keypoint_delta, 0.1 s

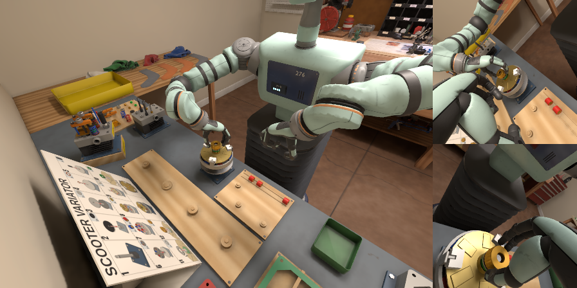R -17 446 513, 0 100 0, 97 0 24, 39, tips 12 14 104, 20 65 106, 5 65 106. L 144 357 370, 0 100 0, 72 0 -69, 28, tips 13 -11 90, 13 -67 91, 5 -37 63. Base. Camera 580, -2 66 75, 100 4 0

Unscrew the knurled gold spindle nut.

R501500500494501529504501471t500500500i500500500m500500500 L500500500497500503503500497t500500500m500500499
